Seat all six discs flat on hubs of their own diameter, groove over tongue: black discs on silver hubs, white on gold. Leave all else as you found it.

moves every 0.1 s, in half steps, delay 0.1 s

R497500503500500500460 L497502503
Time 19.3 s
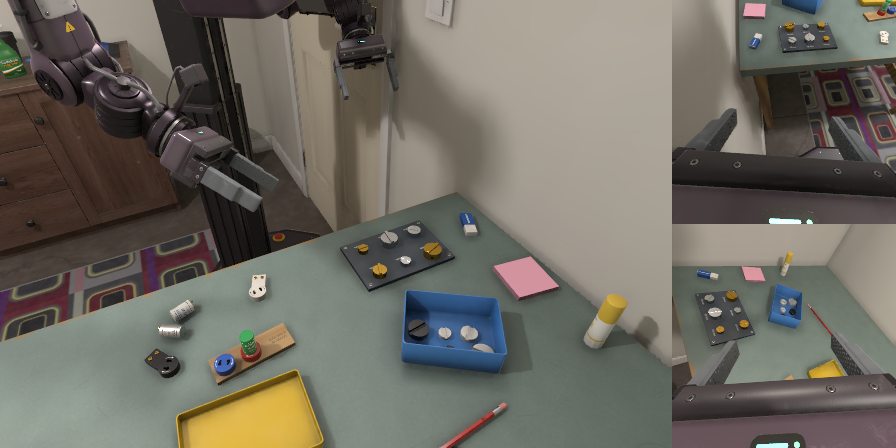C540 R472583367582552475497461408110e409473386 L517596483519566427402504478110e459566598

R506506500501504502460
R520512496504510505460
R537520492509516508500
R553528487511524513500
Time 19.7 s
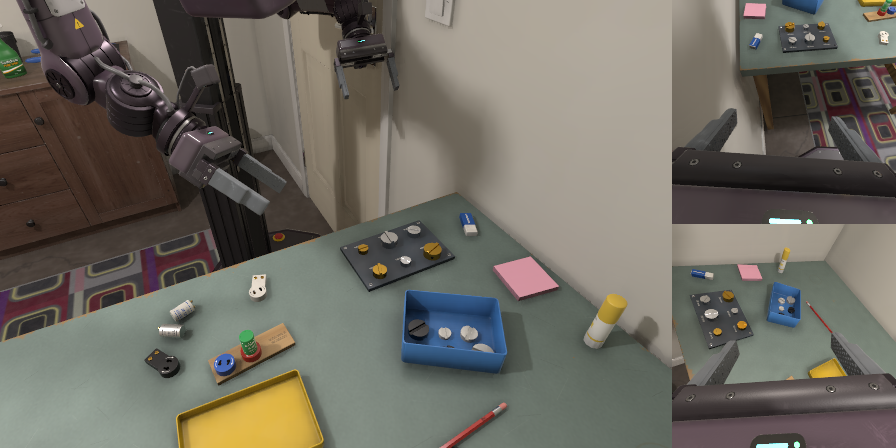C540 R477585366578556471492464407100e409473386 L517596484519566427402504478110e459566598

R561532486513530515460
R565532485515532514460
R565530485515532514462
R563530486515530514500
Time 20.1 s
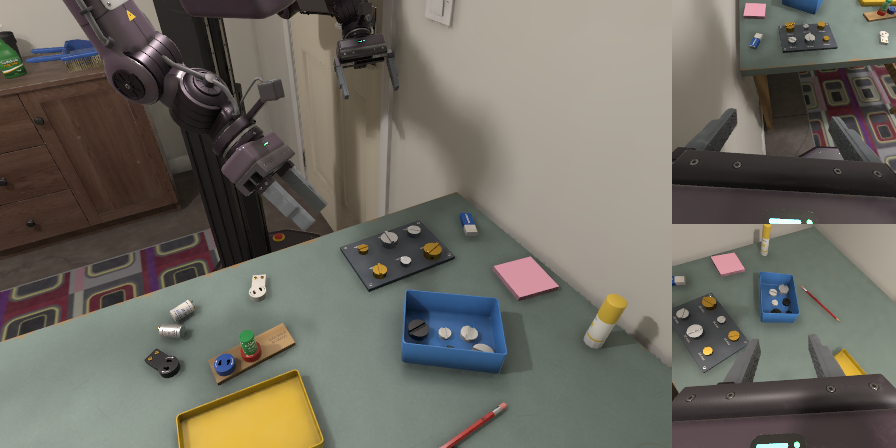C540 R492592362563567461473472408042e409477383 L517596484518566427402504479110e459566598

R562530484516530511500 L494504502
R561532482516532511500
R562532484516532511500
R560530484516532510500
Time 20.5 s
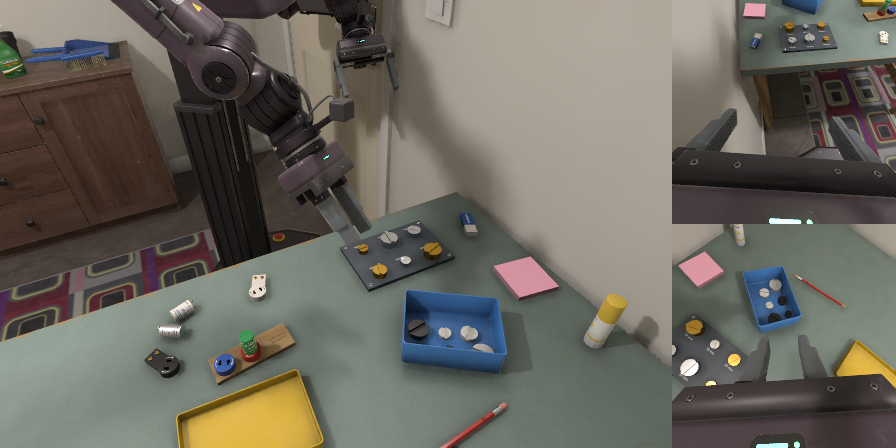C540 R507598358548577457454481414033e414492377 L517596484518566427402504479110e459566598

R558530483517534507500
R558532483519532506500
R558532485519532506500
R556532486517534507500
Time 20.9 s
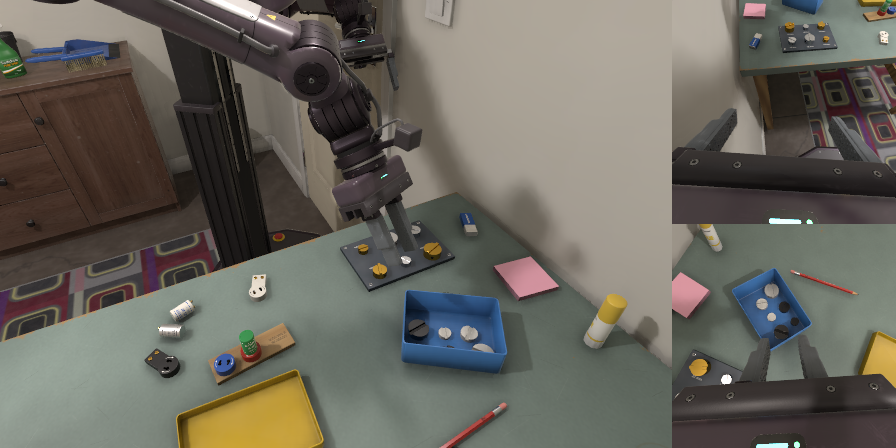C540 R522605353533585458434489426033e426513372 L517596483518566427402504479110e459566598

R556530486516532505500
R556528486518532503500e611580516
R552528485516532503500
R550524486515530501500
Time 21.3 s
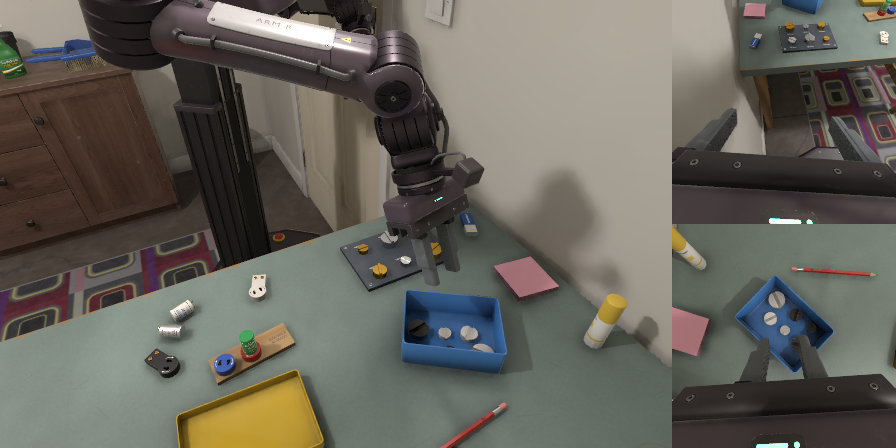C540 R535611349521591463417496444033e444528374 L517596483518566427402504479110e458566598

R537522492513524500500
R525514494508516499500
R512508498504510501500
hold
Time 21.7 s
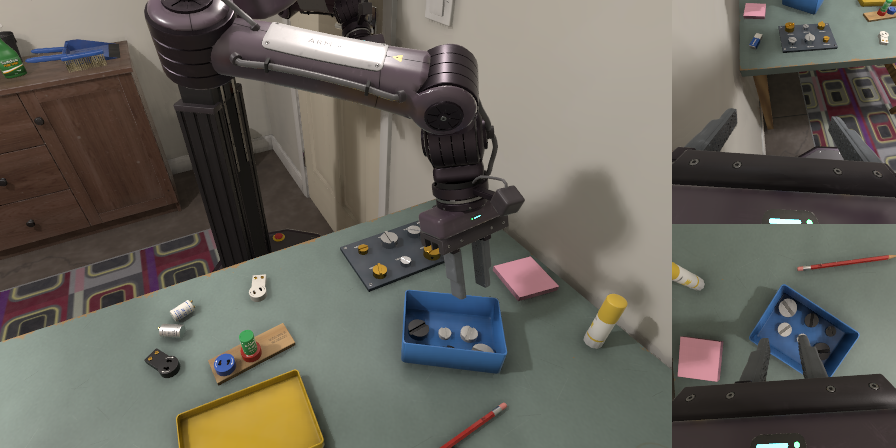C540 R542615348515594468410499455033e455533378 L517596484518566427402504479110e458566598

hold
hold
R496502499
R497514497499500498500
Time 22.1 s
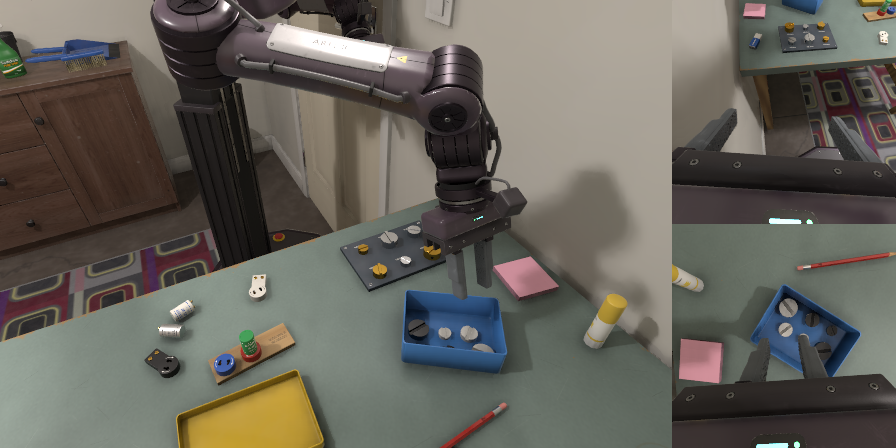C540 R542615347515594468410499456033e455533378 L517596484518566427402504479110e458566598

R500528494
R501544489499500498500
R501554485
R499554485
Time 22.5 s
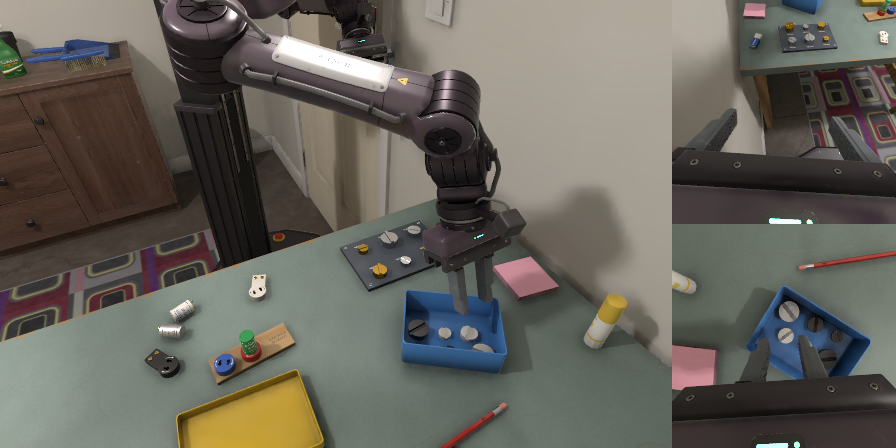C540 R544624344516593468410500456033e457536380 L517596484518566427402504479110e458566598

R497546490
R497536497
R496530499499502498500
R495522504
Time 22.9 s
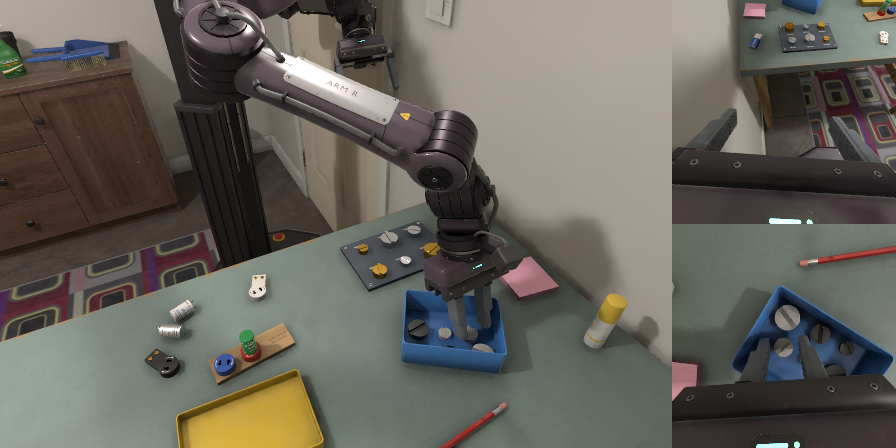C540 R544633343516593468410500456033e460539382 L517596484518566427402504479110e458566598

R495512504
hold
R495500504
R495500504500500500467
hold
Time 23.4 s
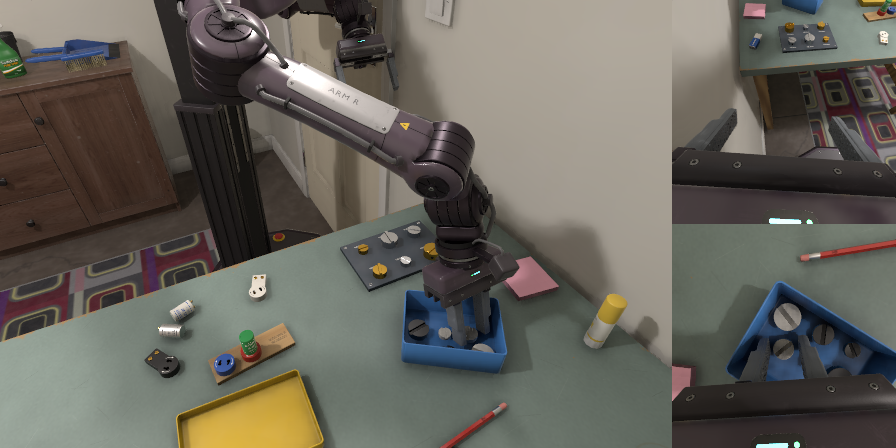C540 R544635343516593468410500456033e461540383 L517596484518566427402504479110e458566598

hold
hold
hold
hold
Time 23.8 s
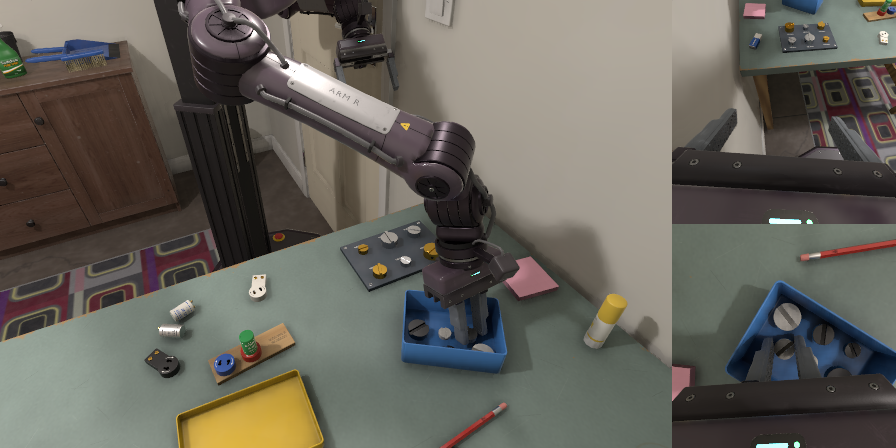C540 R544635343516593468410500456024e461540383 L517596484518566427402504479110e458566598

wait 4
R493498504
hold
hold
hold
R494484502
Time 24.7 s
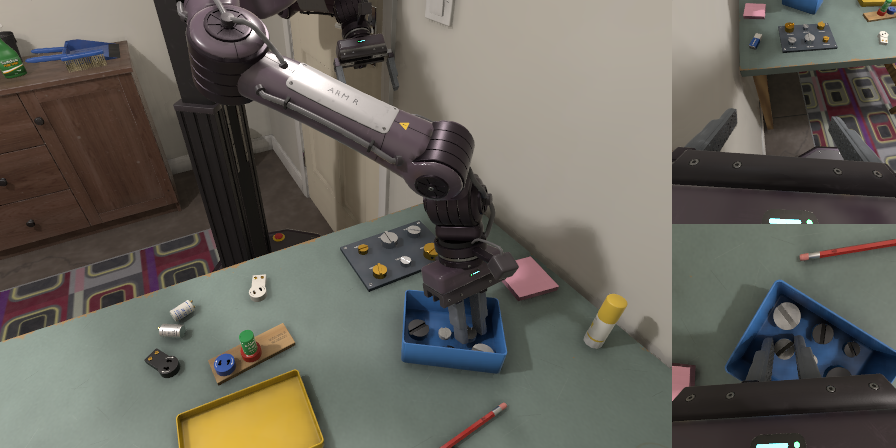C540 R544635343516593468410500456024e460540383 L517596484518566427402504479110e458566598

R495466504
R490452508499510498500
R482448516500518500500
R471456526500526500500
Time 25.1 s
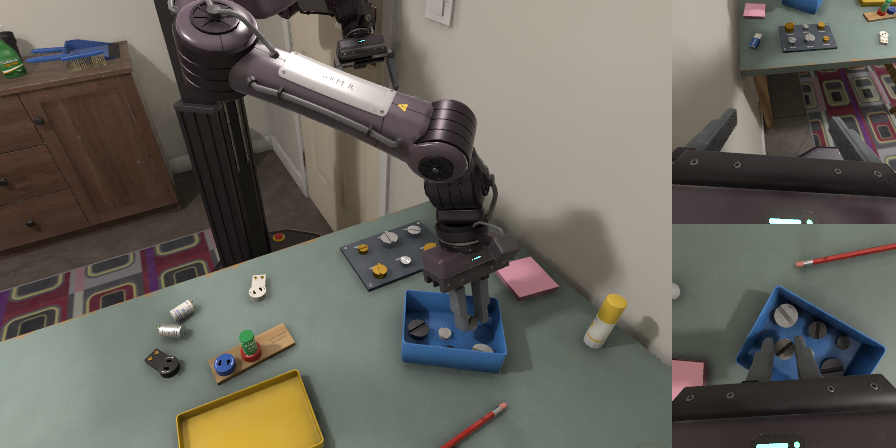C540 R542626344514593466407501462024e457537380 L517596483518566427402504479110e458566598

R462468538500534500500
R455484542500536500500
R452494545500536500500
R450500548501538502500
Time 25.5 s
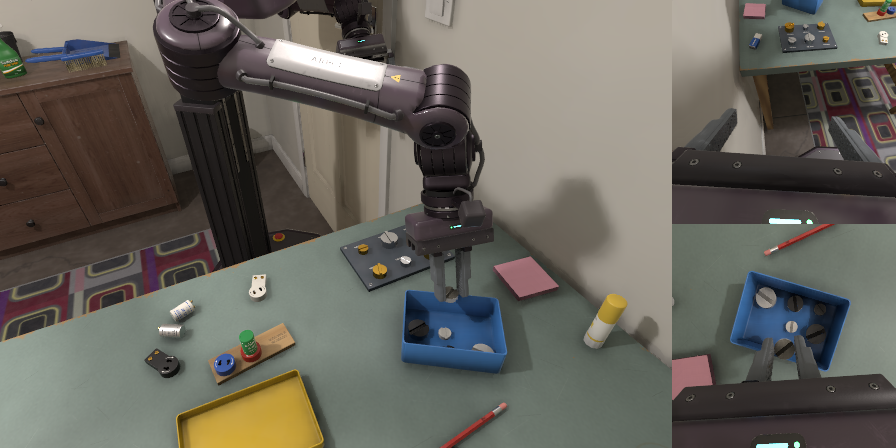C540 R534621353506593464401501488024e453537379 L517596484518566427402504479110e458566598

R450500548501538502500
R453500549500536500500
R453502549500534500500e530512513
R458504545500532500500e540484501
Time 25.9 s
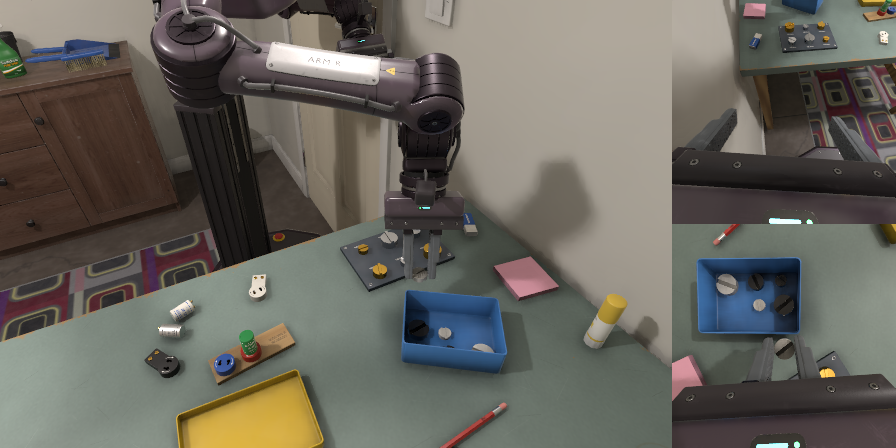C540 R524621363495593464401501515024e452539380 L517596484518566427402504479110e458566598

R463504540500530500500e549462495
R463506533501530502500e547464497
R461514536501530502500e546478504
R463522533500530500500e543492509
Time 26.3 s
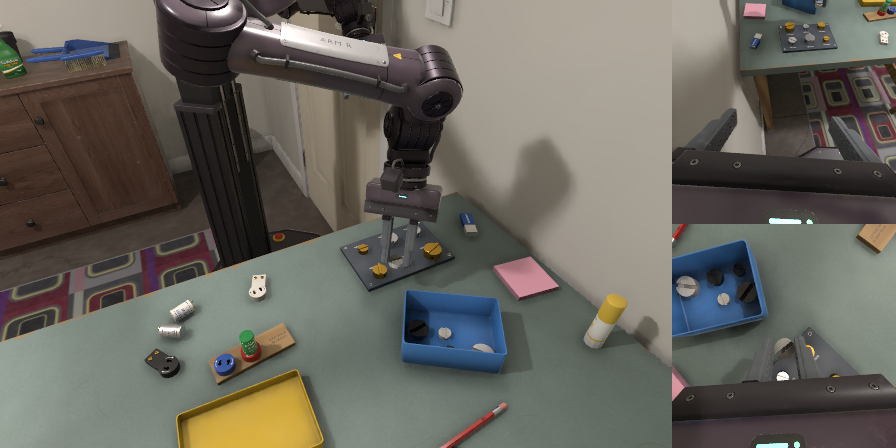C540 R516623372487593466407501537024e456530377 L517596484518566427402504479110e458566598

R471526526500526500500e542502513
R480526517500518500500e541508516
R489522510500512500500e537510515
R494514506502506499500e534510514
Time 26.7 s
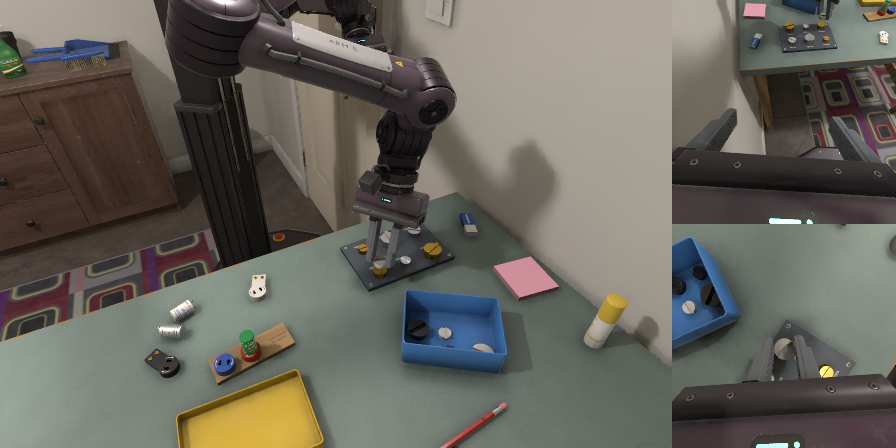C540 R512628376482593468414501551024e459530378 L517596484518566427402504479110e458566598

R495506504
hold
hold
hold
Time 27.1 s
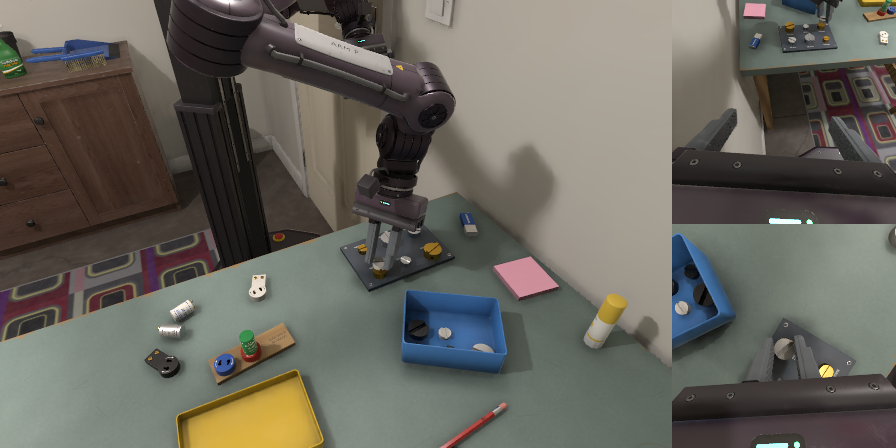C540 R512629376482593469414500551024e459529378 L517596484518566427402504479110e458566598

R499506503
R499512503e534506514
R498512501e536502513
R498506501e532506513
Re527508512
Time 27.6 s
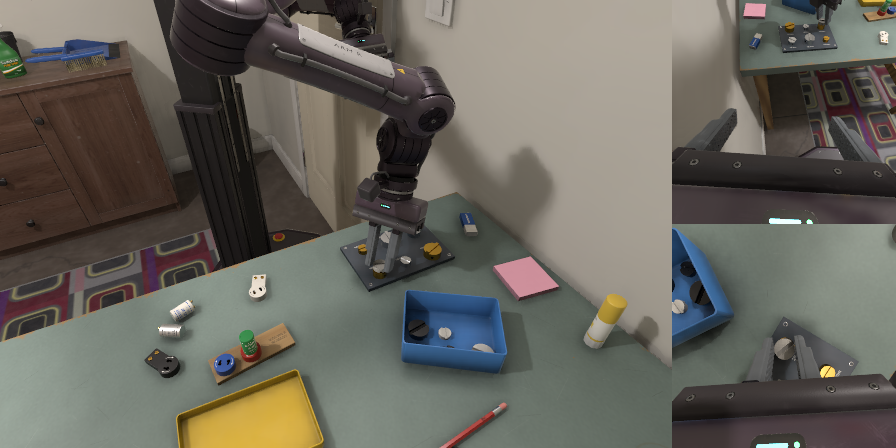C540 R512630376482593469414500552024e461529378 L517596484518566427402504479110e458566598

R496502501
R494504500
hold
hold
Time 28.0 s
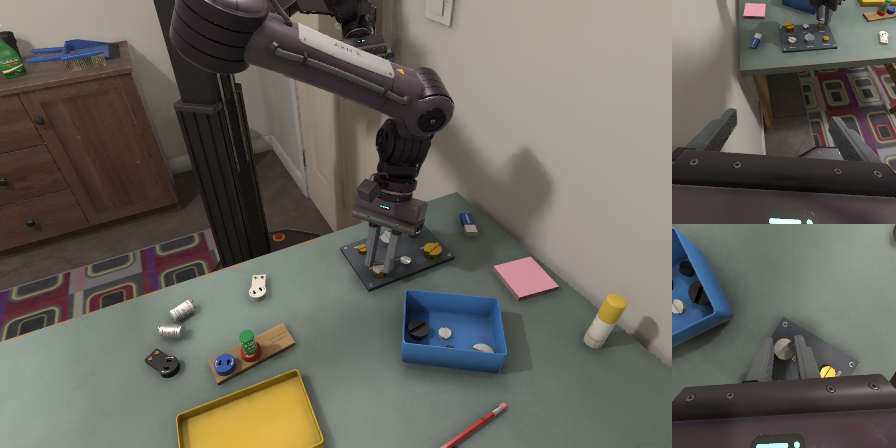C540 R512631376482593469414501551024e460529378 L517596484518566427402504479110e458566598

R496504501
R496510501
R496514501
R496516501
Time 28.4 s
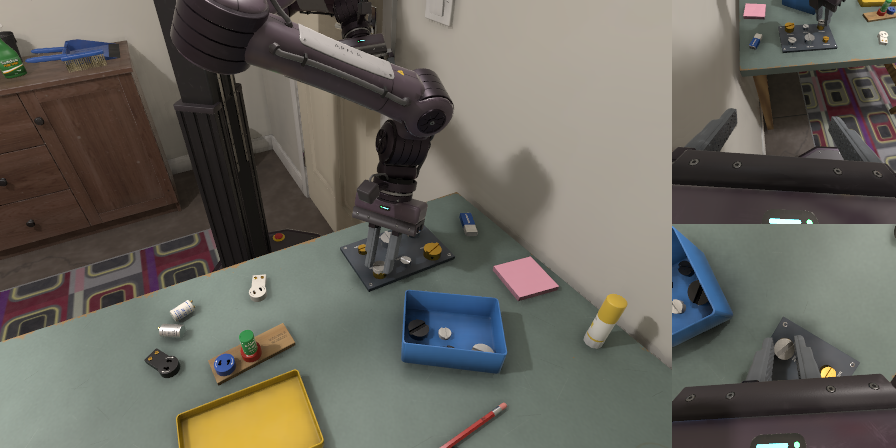C540 R512631376482593468414501552024e461529378 L517596484518566427402504479110e458566598

R496514501
R496510501
R496506501
hold
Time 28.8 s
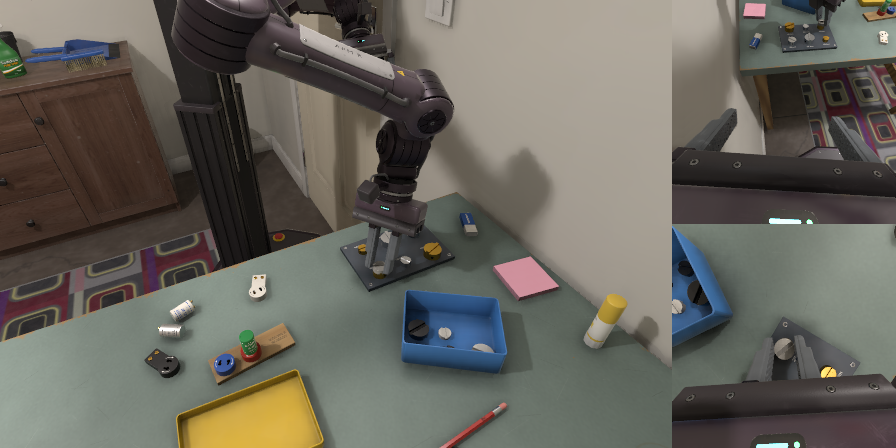C540 R512631376481593468414501552024e461529378 L517596484518566427402504479110e458566598

hold
hold
R496500501
hold
hold
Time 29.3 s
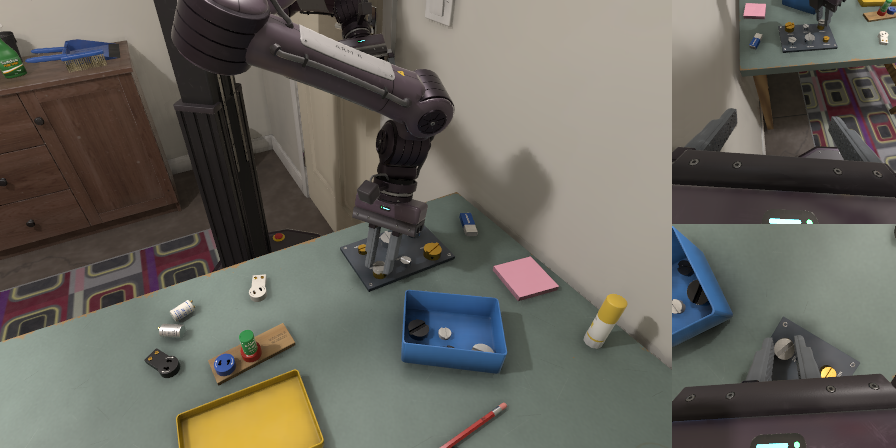C540 R512631376481593469414500552024e461529378 L517596484518566427402504478110e458566598

hold
R496500501500500500510
hold
hold
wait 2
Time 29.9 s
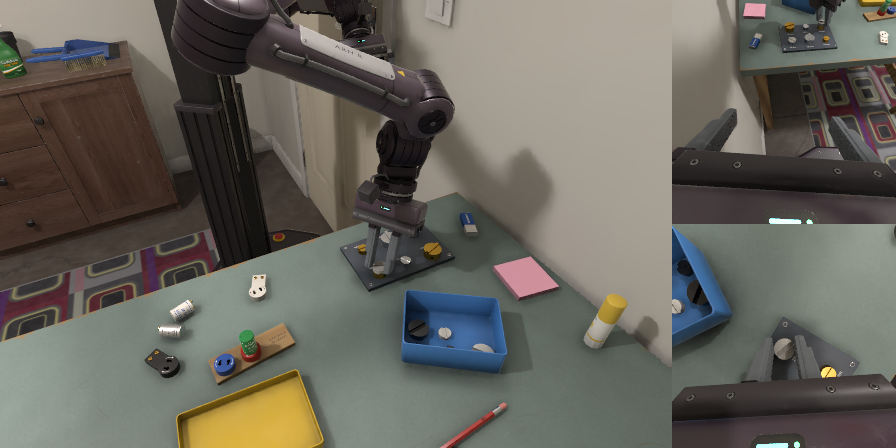C540 R512631376481593469414500552034e461529378 L517596484518566427402504479110e458566598

hold
hold
R498488501
R499474498e527488506
R510462480500494500500e535470503
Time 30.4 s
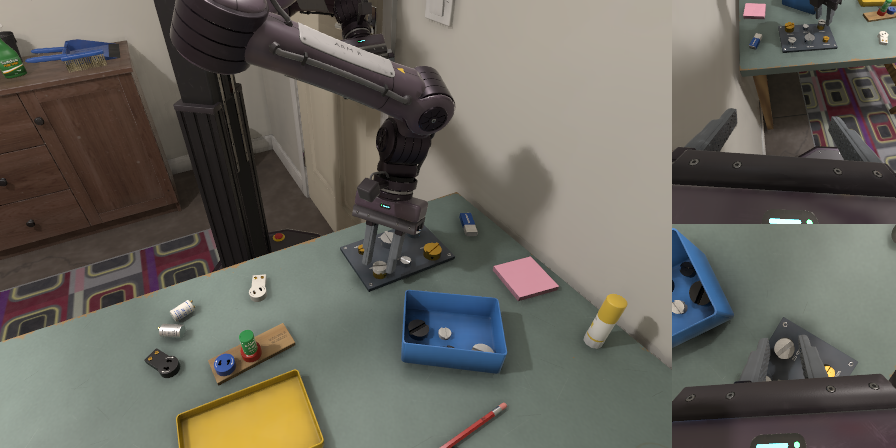C540 R512628376482593469414500551034e461527377 L517596484518566427402504479110e458566598

R525454456500486500500e532466502
R538466435500482500500e534482508
R543486420500480500500e543498515
R548498417500478500500e551504521
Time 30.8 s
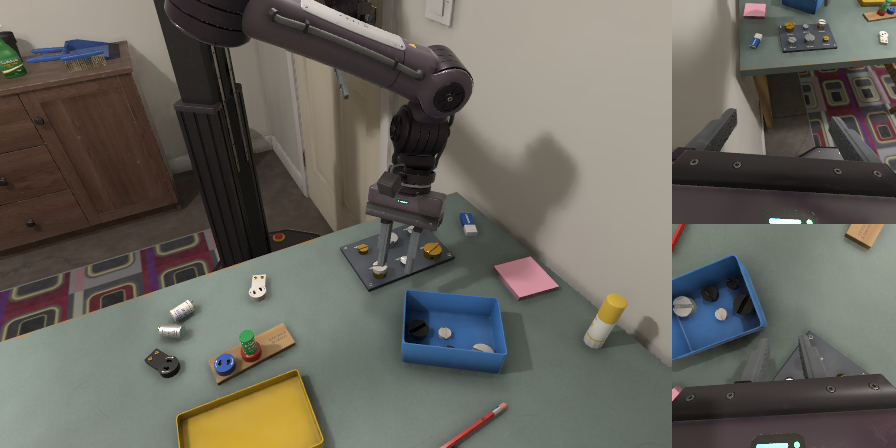C540 R520622362486593467408500540034e463521376 L517596484518566427402504479110e458566598

R549500419500478500500
R543500425500480500500
R539498432497482499500
R529498448497486499500
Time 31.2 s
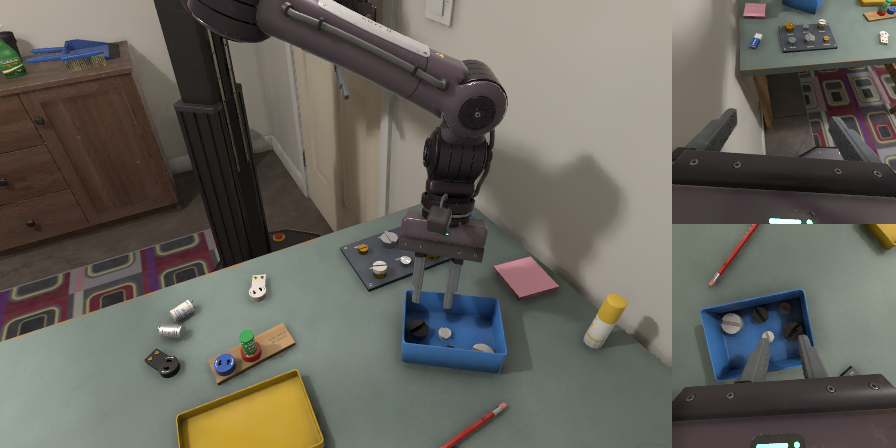C540 R531622345490593465403500526034e469521379 L517596483518566427402504479110e458566598

R518498465499490498500
R505500484499494498500
R497500497
hold
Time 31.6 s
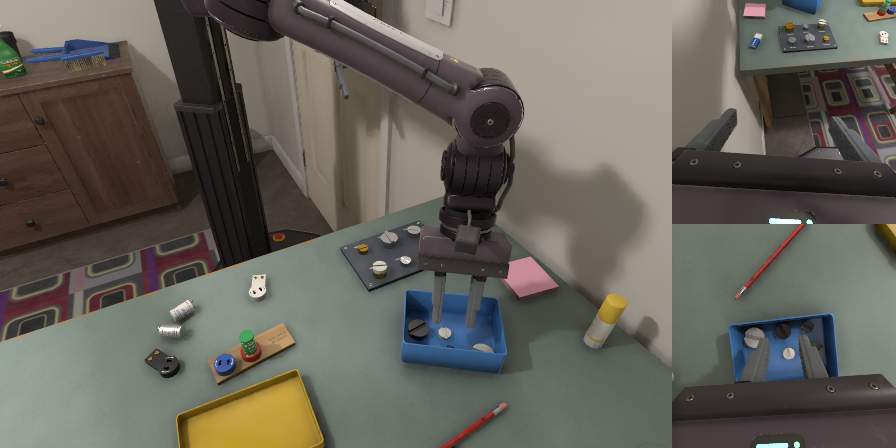C540 R534621339493593464402500521034e471521380 L517596484518566427402504479110e458566598

hold
hold
hold
R494514500501500502500
R492528496
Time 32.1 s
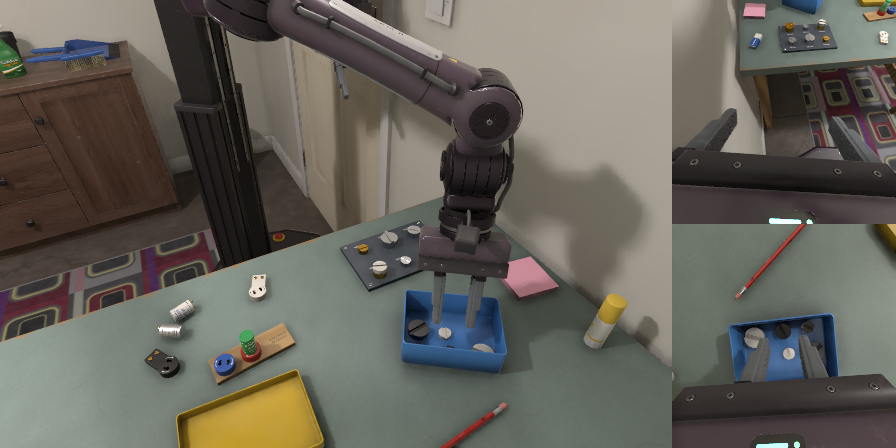C540 R534623339492593465402500521034e472522381 L517596484518566427402504479110e458566598

R492536494
R491536492
R490532495
R490526501
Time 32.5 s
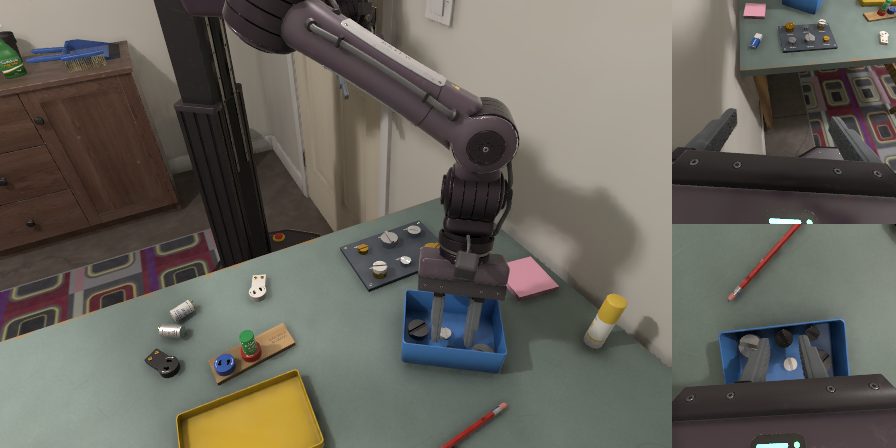C540 R534631337492593465402500521034e476526384 L517596484518566427402504479110e458566598

R491522505500500500500
R490518508
R489512510
R489506510502498499500
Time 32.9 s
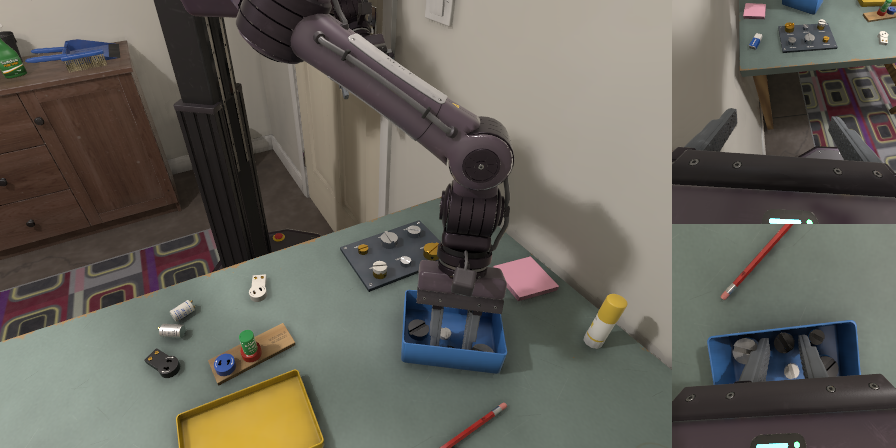C540 R534635336492593465402500521034e478530386 L517596484518566427402504479110e458566598

R491502511
hold
hold
R490498514500498500466
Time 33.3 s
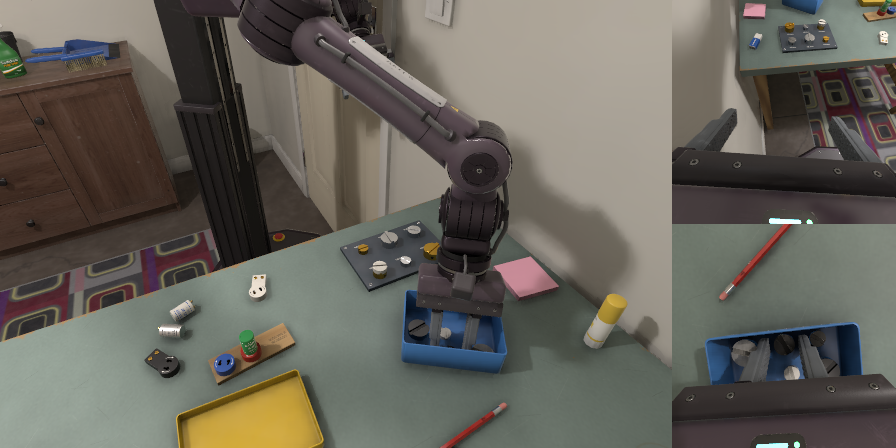C540 R534636336492593465402500521034e478530387 L517596484518566427402504479110e458566598

hold
hold
hold
hold
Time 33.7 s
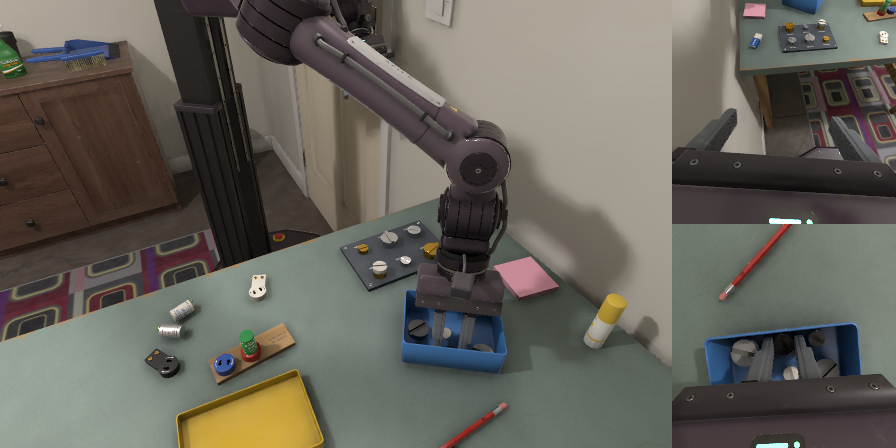C540 R534636336492593465402500521024e478530386 L517596484518566427402504479110e458566598

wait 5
R492500515
R493500517
hold
hold
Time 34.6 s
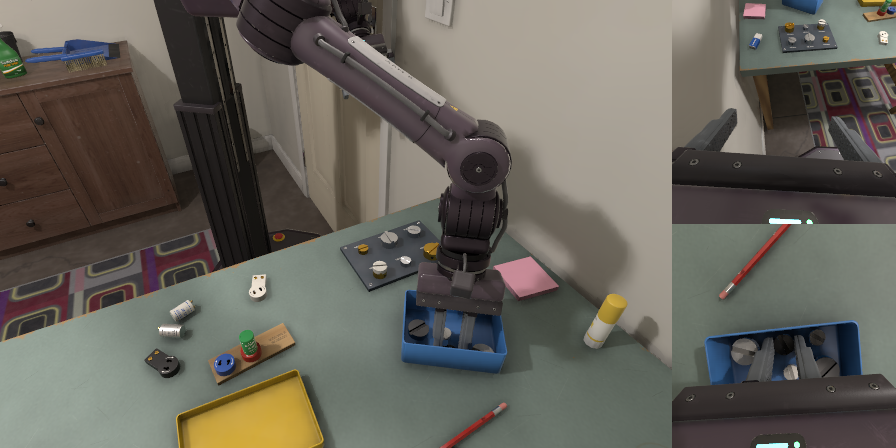C540 R534636336492593465402500521024e478530387 L517596484518566427402504479110e458566598

hold
R491484511
R491464511500500500500
R491446524500506500500
R494438546501510502500
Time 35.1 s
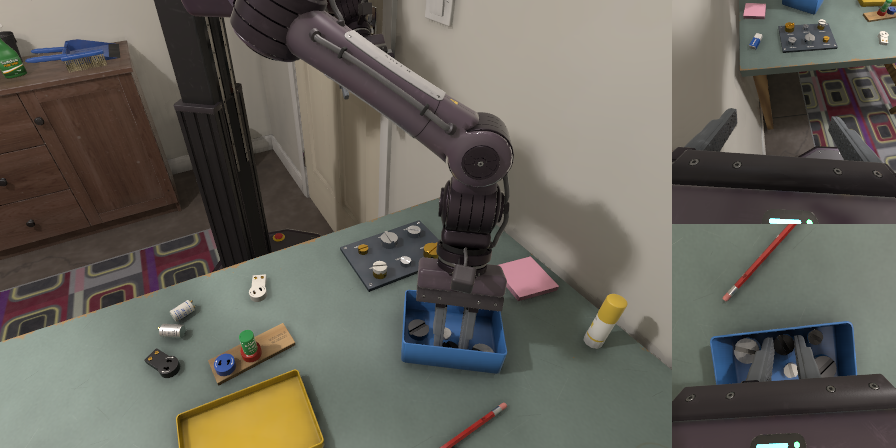C540 R534630336492593464402500522024e474525383 L517596483518566427402504479110e458566598

R493452576501516502500
R493474599503520501500
R491492606501522502500
R491500608501524502500
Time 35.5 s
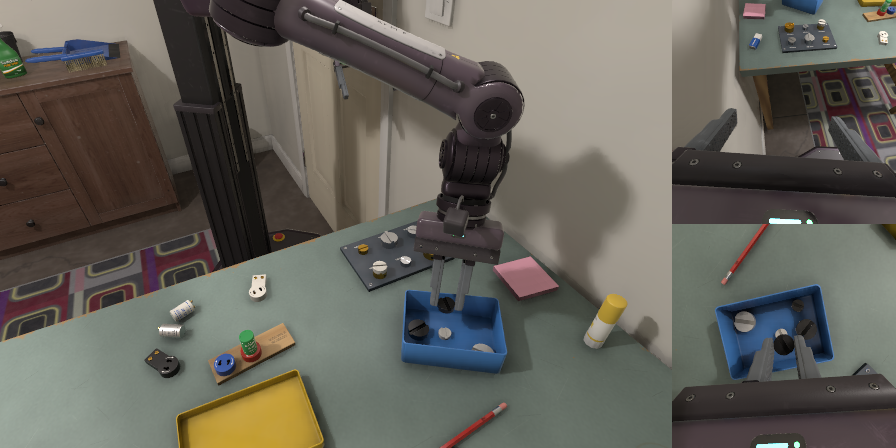C540 R534621353488593466406500534024e472523381 L517596484518566427402504479110e458566598

R491502608500524500500e556514536
R491502608500524500500e564502540
R493500606500522500500e569494545
R492502604501522502500e571492550
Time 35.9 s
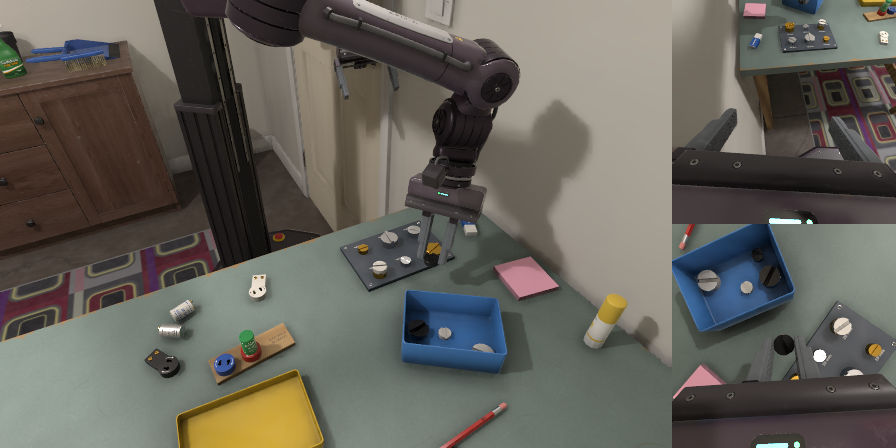C540 R533622377482593469414500551024e479522385 L517596484518566427402504479110e458566598

R491506602501522502500e573490554 L494506502
R491512594501522502500e569490557
R492522572500518500500e563498557
R493532551500514500500e555508558
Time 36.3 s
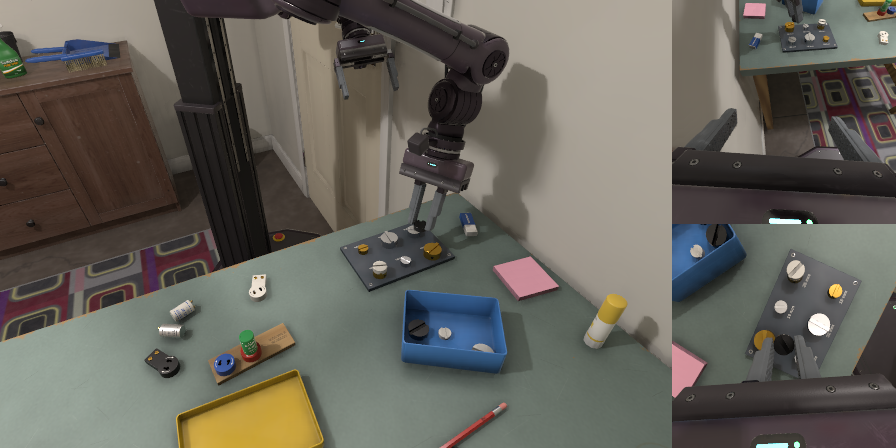C540 R532624398477593472423500564024e490519392 L517596484518566427402503478110e458566598

R492532528500510500500e538518546
R492526513
R493514504502502499500
R496504499
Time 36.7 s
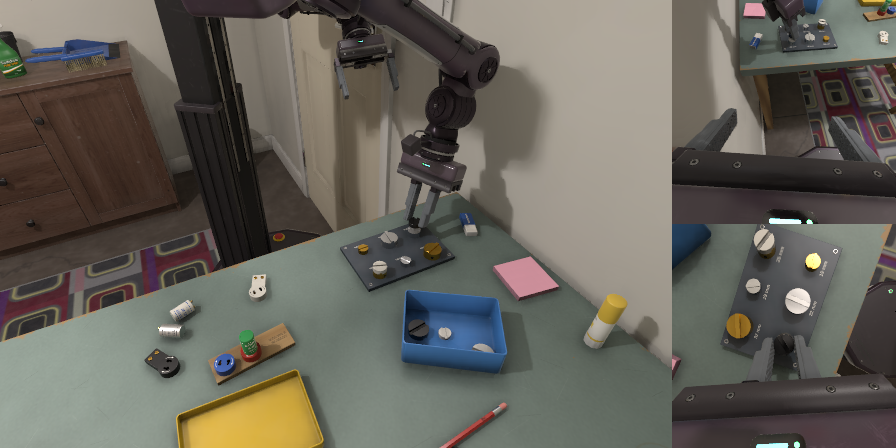C540 R532630404475593473427500568024e493520396 L517596484518566427402503479110e458566598

hold
hold
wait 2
R493500498
R492500496
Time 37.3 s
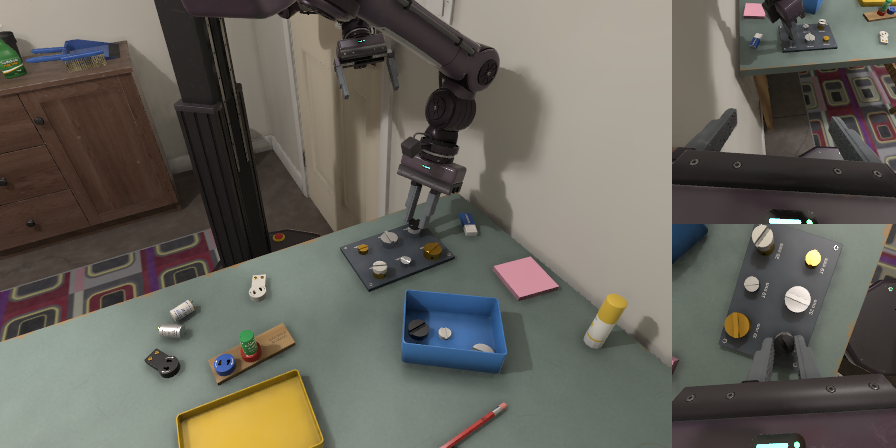C540 R532630403475593474427500569024e492520396 L517596484518566427402504479110e458566598

R492500496
hold
hold
R496506499
R496508499
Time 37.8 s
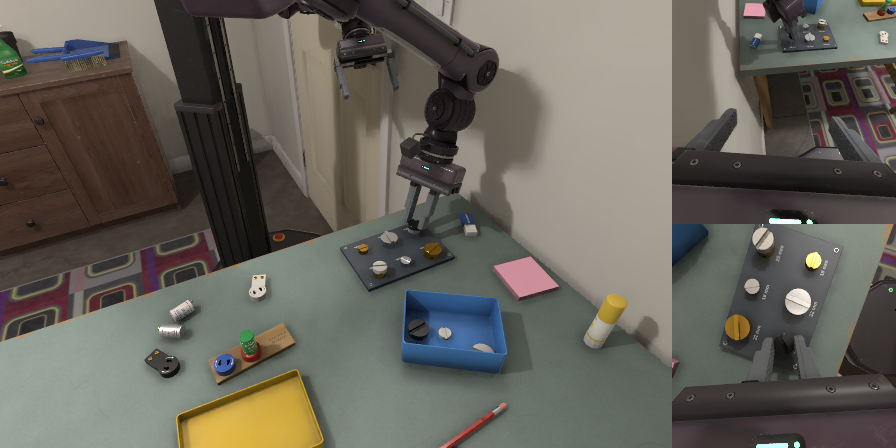C540 R532630403475593474427500569024e492521395 L517596484518566427402504479110e458566598

R494508500
R494508500
R494506500
R494504500
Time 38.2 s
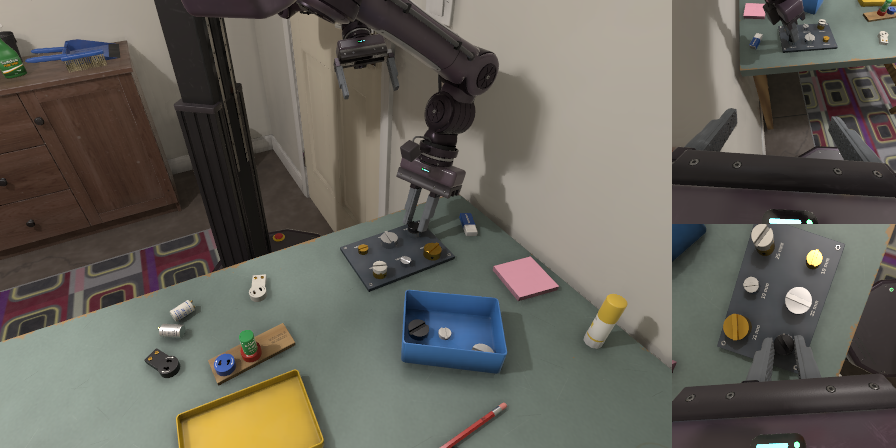C540 R532631403475593474427500569024e493521396 L517596484518566427402504479110e458566598

R496502501
hold
R494504502
R494506500
